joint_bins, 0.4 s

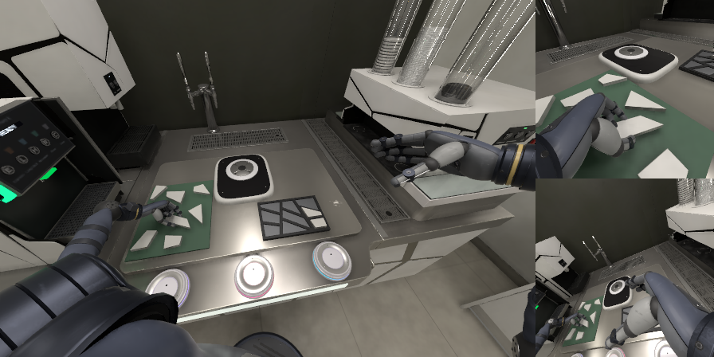R joints 47 29 -10 120 -99 84 -114, 468 -73 1383, -23 85 -47, 97 25 -2, 96, tips 15 -12 123, 21 106 124, 4 106 125, -13 107 122, -28 104 102. L joints -20 44 34 74 95 -67 -29, 367 548 957, 7 -55 -83, -99 -14 0, 17, tips 15 -24 124, 15 -69 125, 6 -44 70, -10 -40 62, -21 -40 55. Torso joints 879. Camera 126 33 1595, 67 28 -69, 39 -92 0

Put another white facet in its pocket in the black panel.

128 128 128 128 128 128 128 255 128 128 128 128 128 128 128 128 128 128 128 128 128 128 128 124 130 132 134 128 126 134 6 128 127 128 128 128 128 128 128 125 128 127 124 128 127 126 128
